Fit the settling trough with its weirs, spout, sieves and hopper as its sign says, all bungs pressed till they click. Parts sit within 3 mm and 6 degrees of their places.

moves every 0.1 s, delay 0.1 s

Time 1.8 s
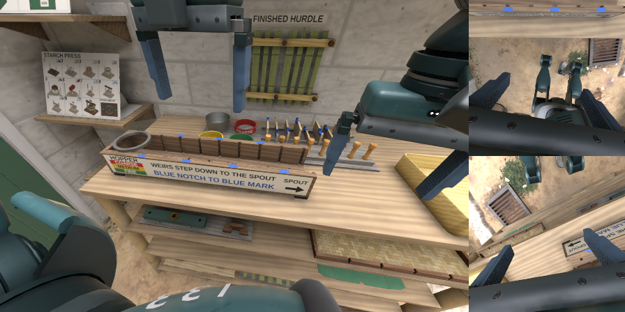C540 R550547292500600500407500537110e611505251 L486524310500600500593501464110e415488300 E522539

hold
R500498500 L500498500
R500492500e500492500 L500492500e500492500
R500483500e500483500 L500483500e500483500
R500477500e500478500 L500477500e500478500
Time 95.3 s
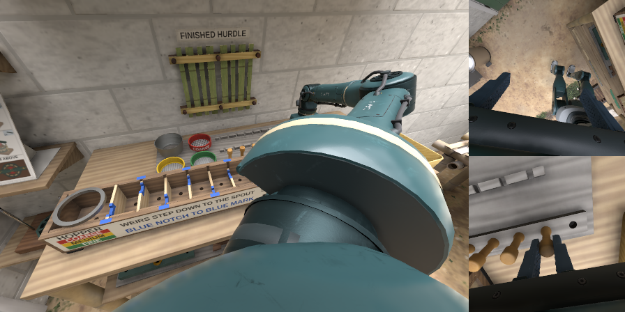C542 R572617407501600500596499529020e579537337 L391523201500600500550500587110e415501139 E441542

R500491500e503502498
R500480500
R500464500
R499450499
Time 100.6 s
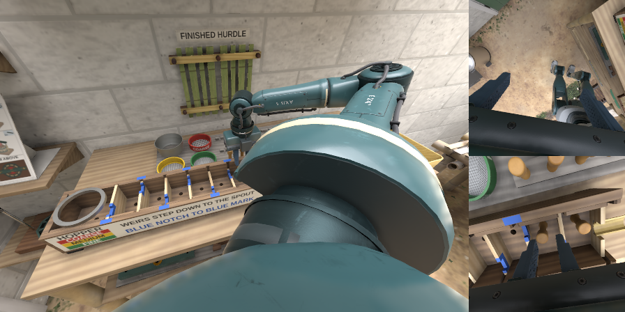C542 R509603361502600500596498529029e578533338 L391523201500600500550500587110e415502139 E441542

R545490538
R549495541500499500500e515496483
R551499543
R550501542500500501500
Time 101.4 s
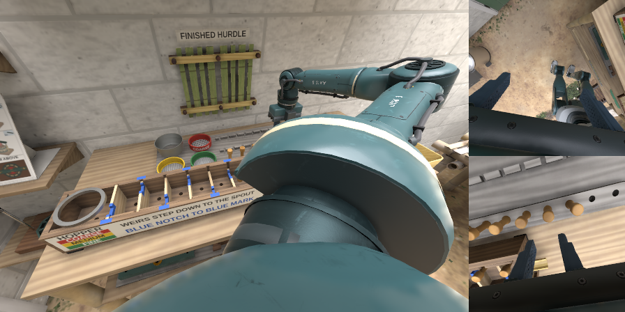C542 R548601394500600499596500529036e584531330 L391523201500600500550500587110e415502139 E441542

R529517525
R513517513
R504511504
R501504501
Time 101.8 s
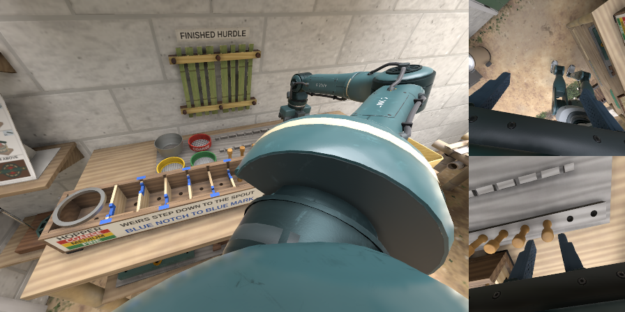C542 R559607403500600500595500530036e581533334 L391523201500600500550500587110e415502139 E441542

hold
hold
hold
R500509499
R501519498
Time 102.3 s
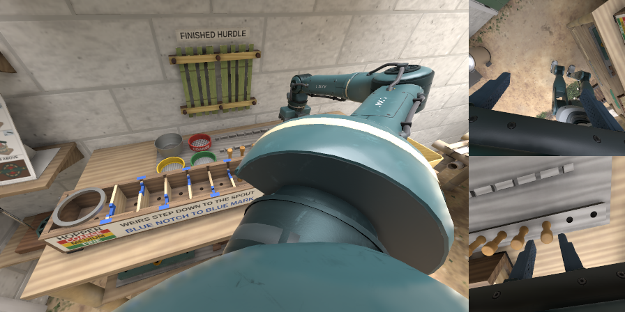C542 R559609403500600500595500530036e581534335 L391523201500600500550500587110e415502139 E441542

R501523499
R500520500500500500464
R500512500
hold
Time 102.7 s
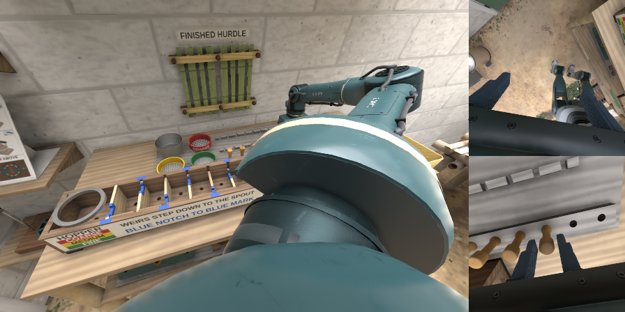C542 R559617403500600500595500530027e579535336 L391523201500600500550500587110e415502139 E441542

hold
hold
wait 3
R500491500
R500479500
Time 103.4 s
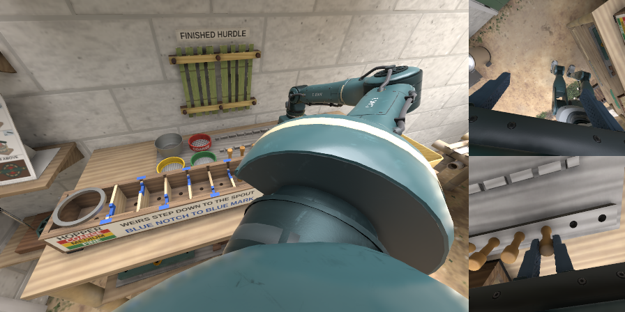C542 R559617403500600500595500530020e579534336 L391523201500600500550500587110e415502139 E441542

R499461500
R497447498e509494489
R488443492e509495489
R477447485
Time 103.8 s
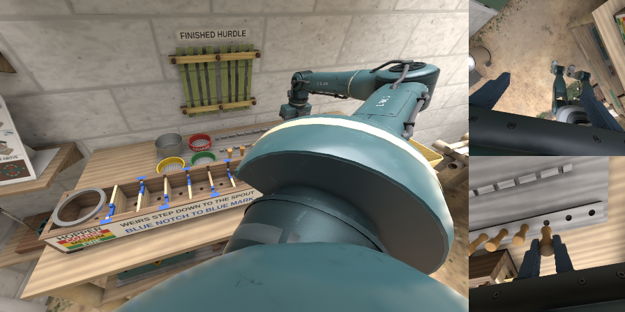C542 R559602403500600500595500530020e582532333 L391523201500600500550500587110e415502139 E441542

R463461475
R453476467499501500500
R447489463
R445497462e497502504
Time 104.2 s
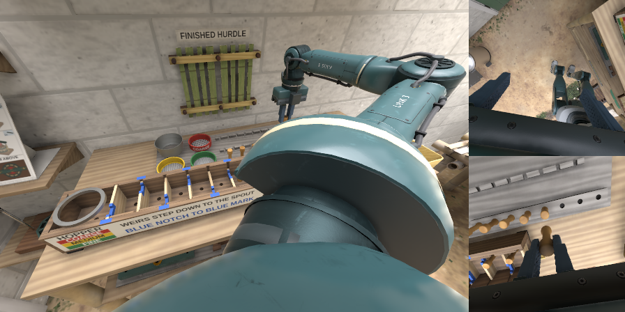C542 R545585393501600500596499529020e584529330 L391523201500600500550500587110e415502139 E441542

R444500462e492504510
R444500462500500500500e488507515
R444501461
R445501462499500500500
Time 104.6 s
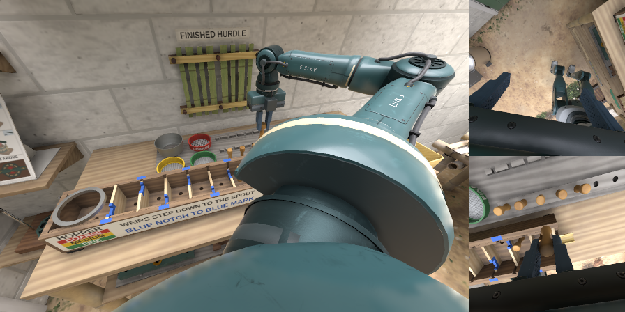C542 R522583377501600500596499529020e582530333 L391523201500600500550500587110e415501139 E441542

R446502462
R447504463
R450510465
R458518471
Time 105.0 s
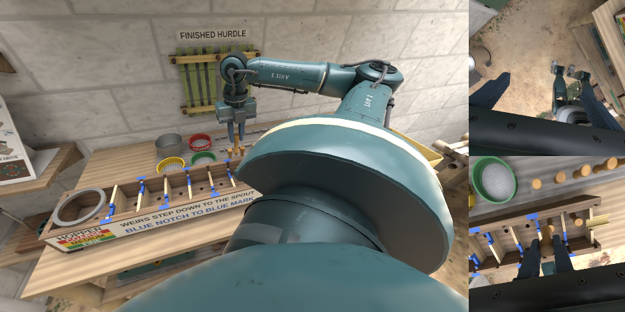C542 R498584360502600500596498529020e570535344 L391523201500600500550500587110e415502139 E441542

R474530482
R490538493
R499535498
R501525500
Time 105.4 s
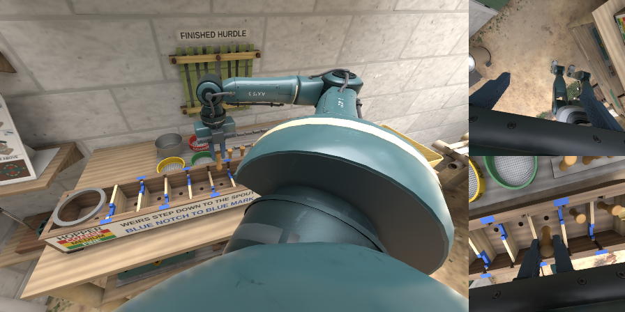C542 R486598352502600499596498529020e560541351 L391523201500600500550500587110e415502139 E441542

R501513500
hold
hold
hold
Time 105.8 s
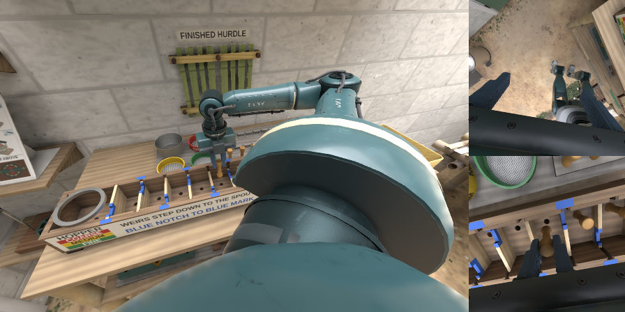C542 R487603352502600499596499529020e560541350 L391523201500600500550500587110e415502139 E441542

R501504501
R501509501499501499500
R501515501
R501519500500500500500
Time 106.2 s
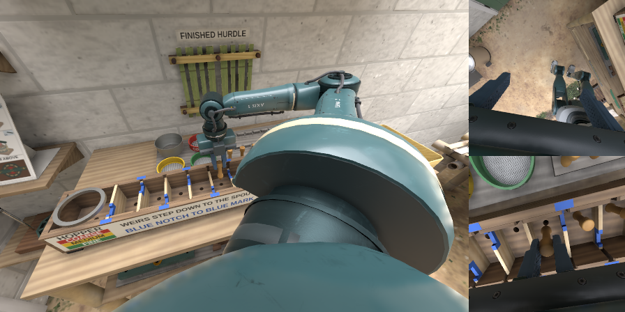C542 R487605352502600499596498528020e560541351 L391523201500600500550500587110e415502139 E441542

R501520500
R500520500
R500519500
R500517500
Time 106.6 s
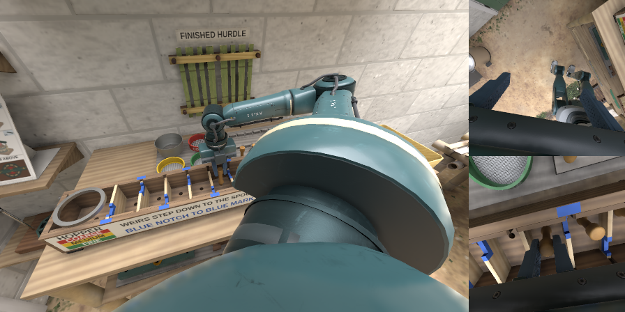C542 R487614352502600499596498529020e559543351 L391523201500600500550500587110e415502139 E441542

R500516500
R501517500
R501518500
R502516500
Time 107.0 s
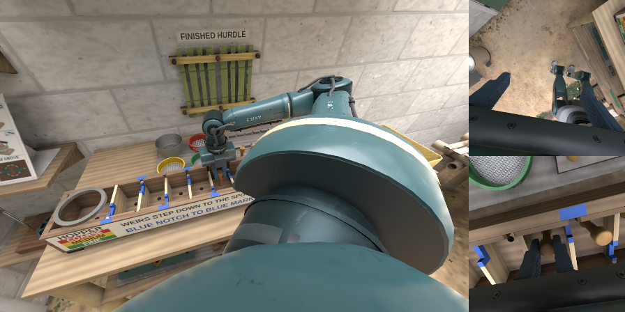C542 R486617353501600500596499528020e558544352 L391523201500600500550500587110e415502140 E441542

R502517500
hold
hold
R501507500
R501501500499500499510
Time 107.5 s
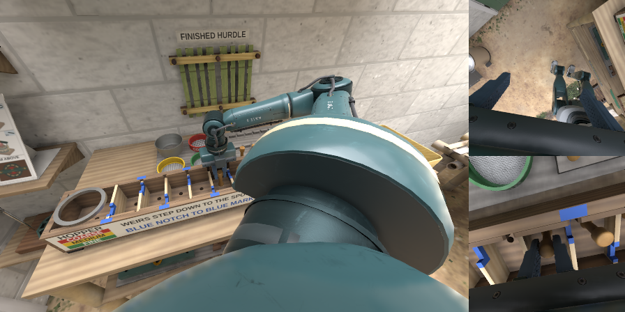C542 R486617353501600500596499528020e558544352 L391523201500600500550500587110e415502140 E441542

R501500500499500499509
hold
hold
R500497499
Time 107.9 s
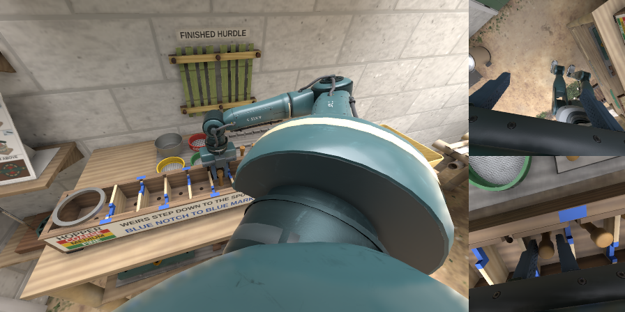C542 R487617352502600499596498528029e558544351 L391523201500600500550500587110e415501139 E441542

R500489500
R500479501
R503470503
R509465507
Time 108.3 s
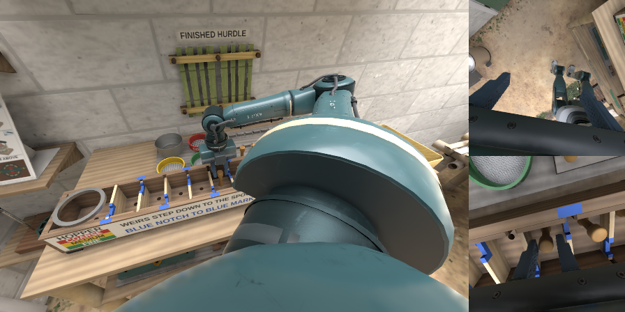C542 R487611352502600499596498529029e560542351 L391523201500600500550500587110e415501139 E441542

R525471520
R541481533500500500507e533480479
R552491540e533480475
R553497542e530482475
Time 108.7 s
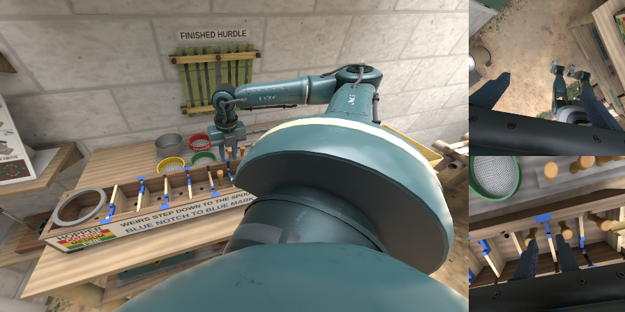C542 R497600360502600499596498528029e569536345 L391523201500600500550500587110e415502139 E441542

R555499543e522486479
R554500543501499500500e518491482
R553501542
R553502541
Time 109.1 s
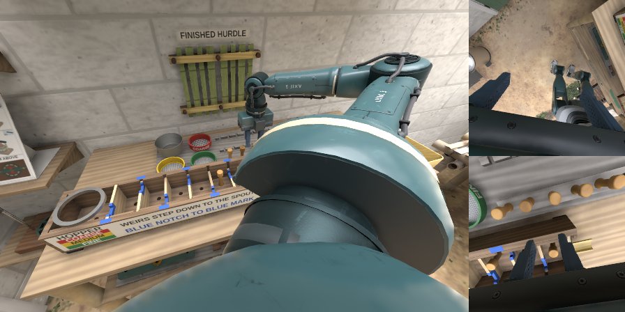C542 R520600379501600499596499529036e579530336 L391523201500600500550500586110e415501139 E441542

R552507540500500500500
R547513537
R532518525
R516518513
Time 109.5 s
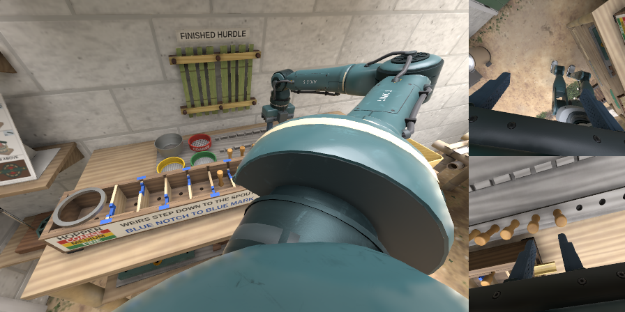C542 R544604397500600499596500528036e579529335 L391523201500600500550500587110e415502139 E441542

R505511504
R501504501501500500500
hold
hold
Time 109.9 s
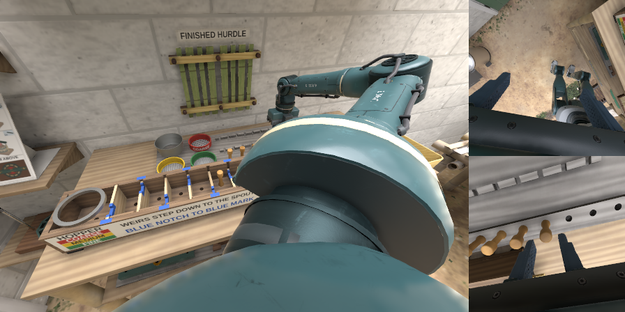C542 R547608399500600500596500529036e579530336 L391523201500600500550500587110e415502139 E441542

hold
hold
R500510500500499500500
R500519500
R499523500e497508504
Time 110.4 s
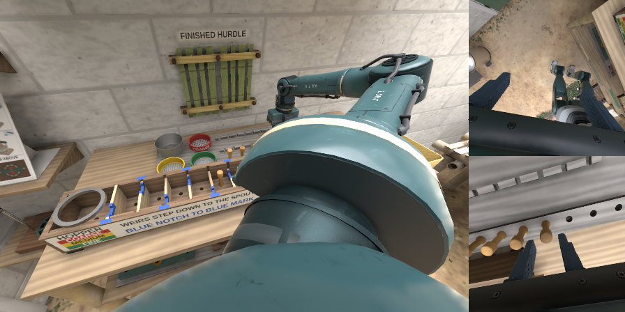C542 R547609399500600500596500529036e579530336 L391523201500600500550500587110e415502139 E441542

R500520500500500500464
R500512500
hold
hold
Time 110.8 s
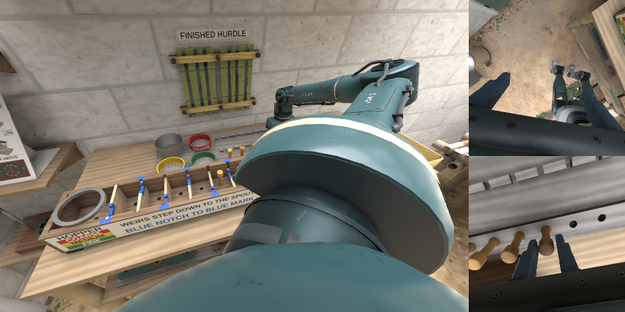C542 R546617399500600500596500530023e577532338 L391523201500600500550500587110e415502139 E441542

hold
hold
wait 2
R500490500
R500478500
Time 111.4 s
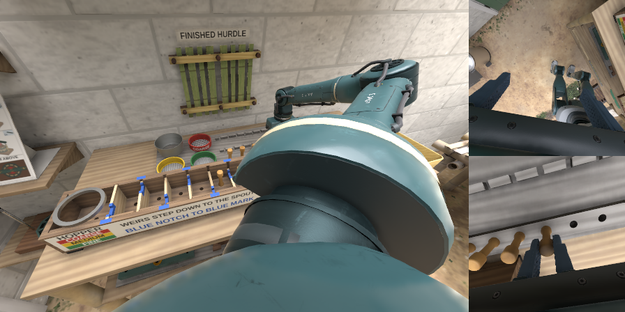C542 R546617399500600500596500530020e577532338 L391523201500600500550500587110e415501139 E441542

R500459500
R497445498
R486441491
R473447482
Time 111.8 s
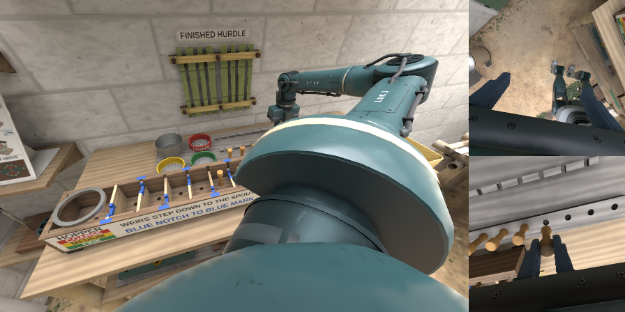C542 R546601399500600500596500530020e580529335 L391523201500600500550500587110e415502139 E441542

R460463473e502500498
R450479466
R444491463
R443498462
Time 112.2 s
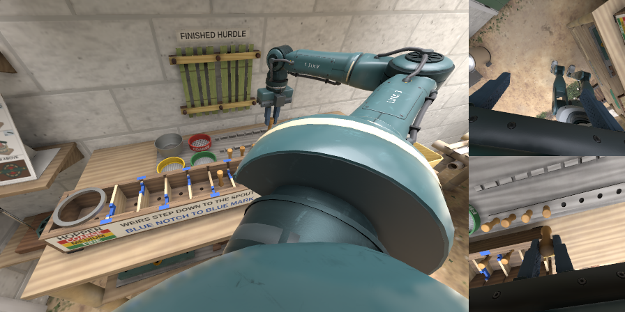C542 R528584386501600500595499530020e580528334 L391523201500600500550501587110e415502139 E441542

R443501461
R443501461
R443500462
R443500461499501500500
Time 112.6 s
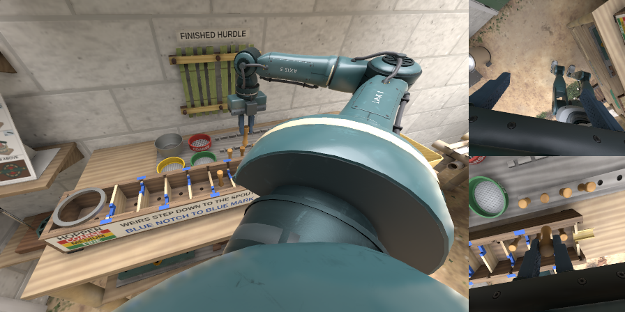C542 R506583372501600500595499530020e574531341 L391523201500600500550501587110e415502139 E441542

R443502461
R445504462
R448509465500500500500
R455517469
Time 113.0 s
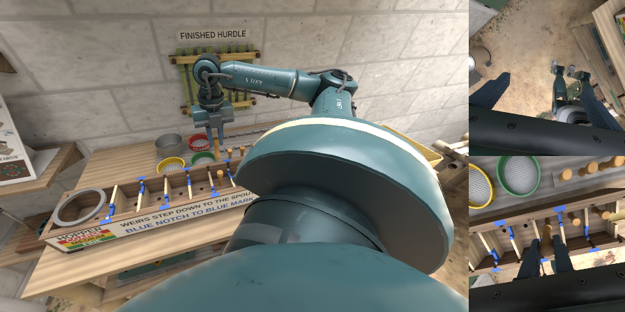C542 R482584355502600500596499529020e555543353 L391523201500600500550501587110e415502139 E441542

R472530481e472517506
R489539492e493508501
R498535498
R500526500
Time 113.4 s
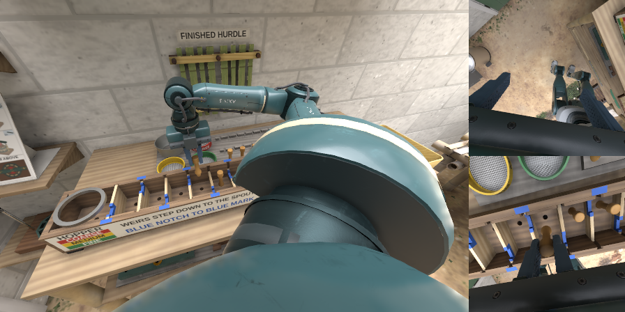C542 R469595346502600500596498529020e542550357 L391523201500600500550500587110e415501139 E441542

R501514500
hold
hold
hold
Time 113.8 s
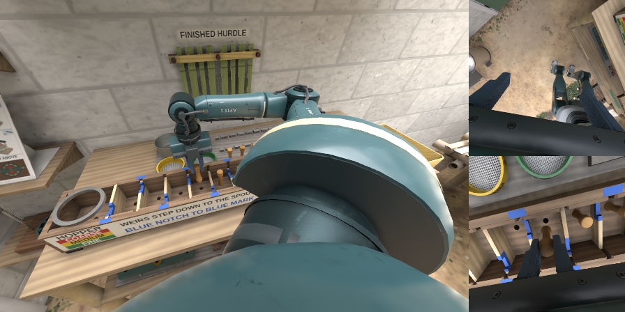C542 R469602346502600500596499529020e542551356 L391522201500600500550500587110e415501140 E441542

R499504502499500499500
R499509503
R500515502
R500519500
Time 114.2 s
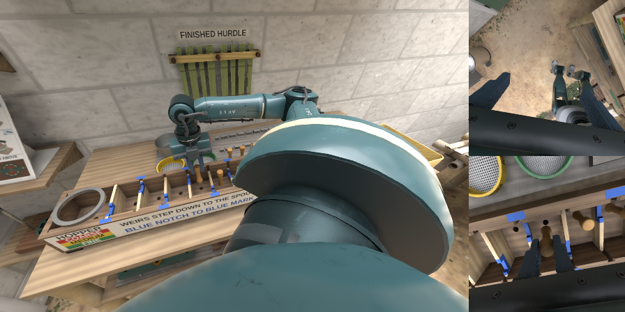C542 R469605347503600499596498529020e542552356 L391522201500600500550500587110e415501140 E441542

R500521500
R500520500
R500519500
R501518500
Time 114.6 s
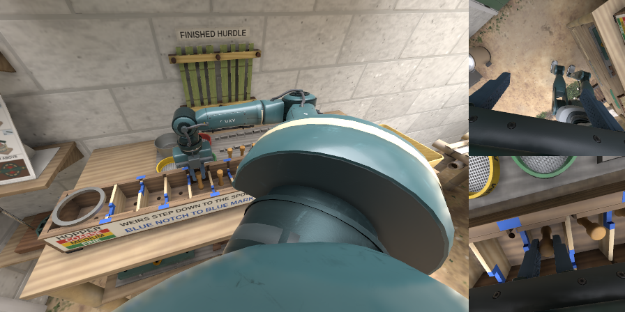C542 R469614347502600499596498529020e542555356 L391522201500600500550500587110e415501140 E441542

R501518500
R501518500
R502520500
R502520500
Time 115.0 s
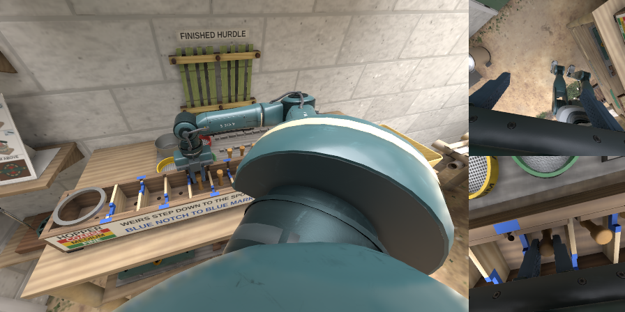C542 R468616348502600500596499529020e542555356 L391523201500600500550500587110e415501140 E441542

hold
R502516500
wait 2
R502508500
R502502500499500499510
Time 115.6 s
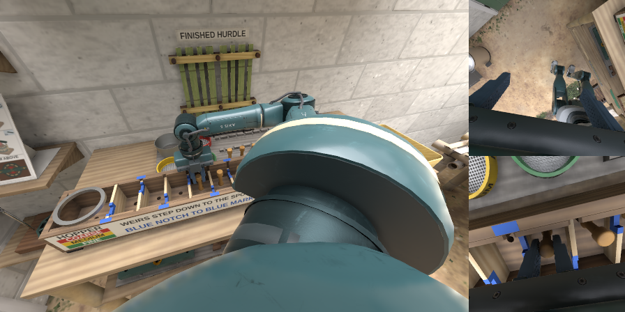C542 R468616348501600500596499529020e541555356 L391523201500600500550500587110e415501140 E441542

R502500500499500499509
hold
hold
R500498500
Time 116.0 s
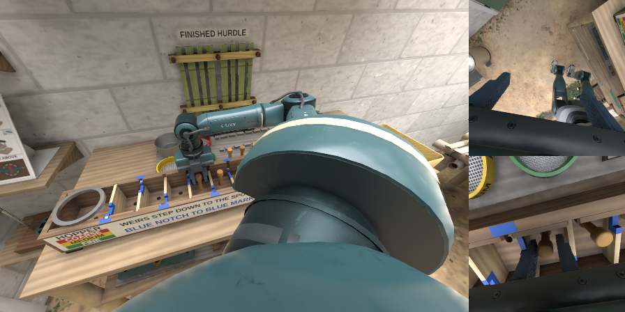C542 R469616347502600499596498529029e542555356 L391522201500600500550500586110e415501140 E441542

R499491500
R500482500
R502472502
R506466505
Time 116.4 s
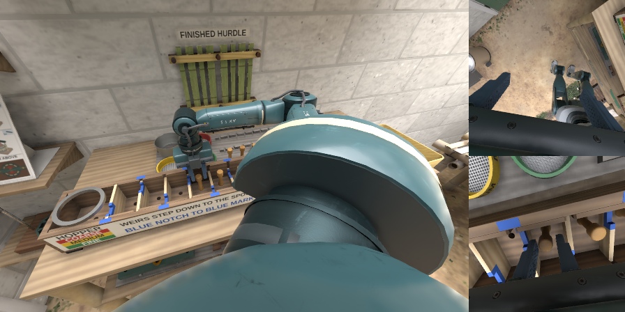C542 R469611347502600499596498529029e542554356 L391522201500600500550500587110e415501140 E441542

R519470515
R534480527500500500507
R545489534
R549495537
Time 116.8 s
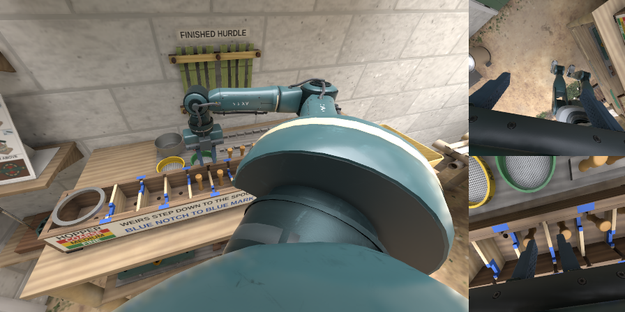C542 R482600357502600499596499529036e556544352 L391522201500600500550500587110e415501140 E441542

R551498538
R550500538
R551500539501499500500
R551500539
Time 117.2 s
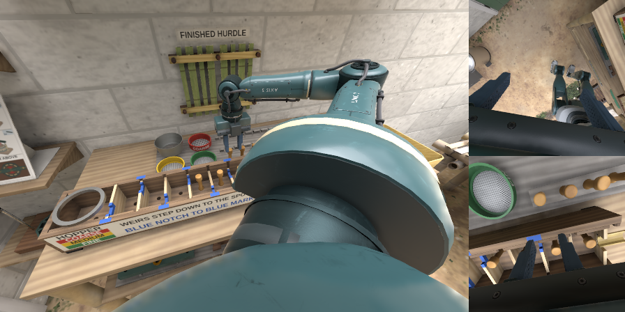C542 R501599371502600499596499529036e568535346 L391522201500600500550500587110e415501140 E441542

R550501538
R550503537e513492488
R547509535500500501500
R542514532
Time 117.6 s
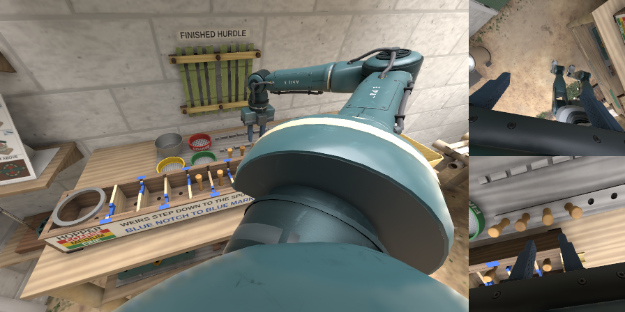C542 R523601388501600499596500530036e575528339 L391523201500600500550500587110e415502140 E441542

R528517521
R513517510
R504511503
hold
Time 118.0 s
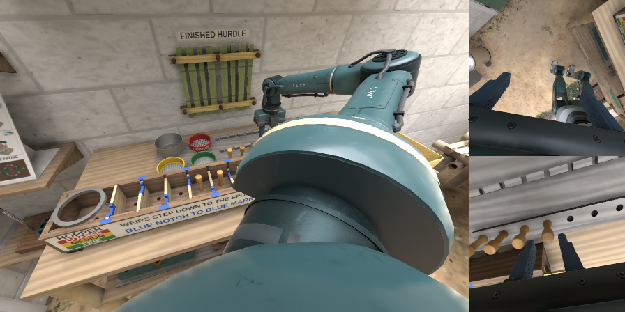C542 R533608396500600499596500529036e575529339 L391523201500600500550500587110e415502139 E441542

hold
R499500500501500500500
R500500500
hold
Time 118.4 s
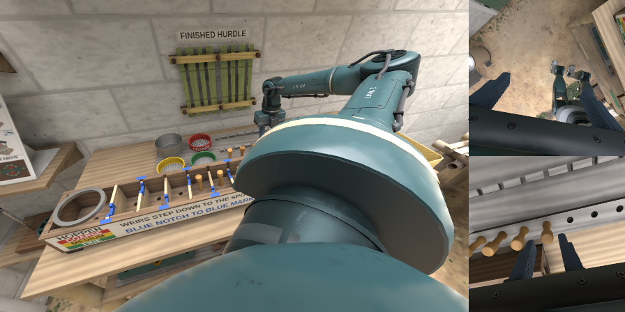C542 R533608396500600500596500530036e575529339 L391523201500600500550500587110e415502139 E441542

R500501499
R501508499
R502516498
R501521498
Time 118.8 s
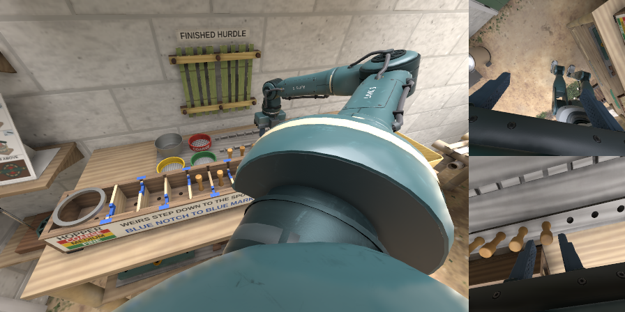C542 R534610395500600500596500529036e575529339 L391523201500600500550500587110e415502139 E441542

R501520499500500500464
R501512500
R500504500
hold
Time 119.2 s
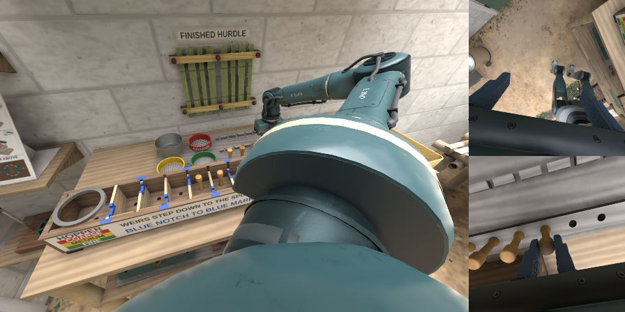C542 R534617395500600500596500529021e574530340 L391523201500600500550500587110e415502139 E441542

hold
hold
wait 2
R500491500
R500480500
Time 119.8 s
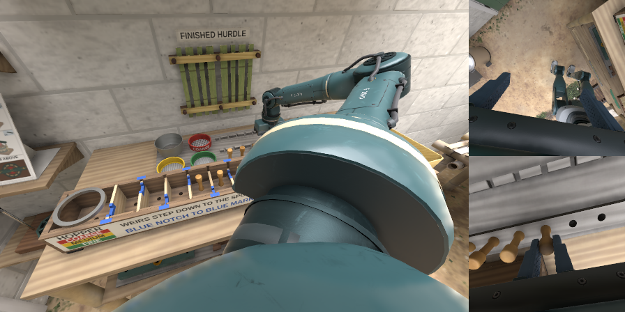C542 R534615395500600500596500529020e574529340 L391523201500600500550500587110e415502139 E441542

R499463501
R497449500
R489443494e507494492
R479446487e504499496
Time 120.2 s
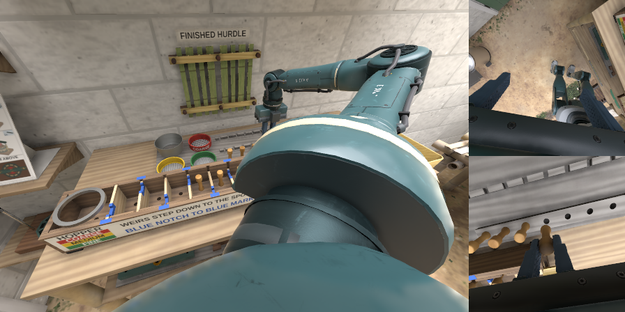C542 R533599395500600500596500530020e577526337 L391523201500600500550500587110e415502139 E441542

R465460478
R454475471499501499500
R447489466
R445497465
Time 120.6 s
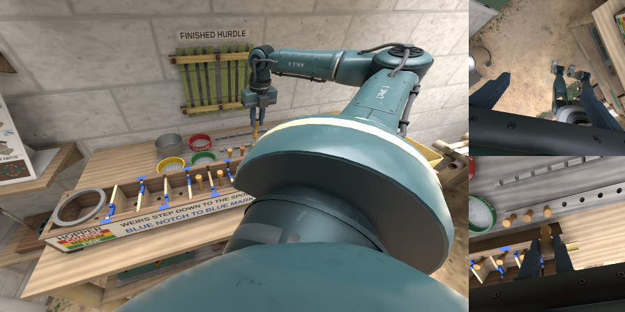C542 R517583384501600500596499529020e576527338 L391523201500600500550500587110e415502139 E441542

R446500465
R446500465
R446501465
R446501465500500499500
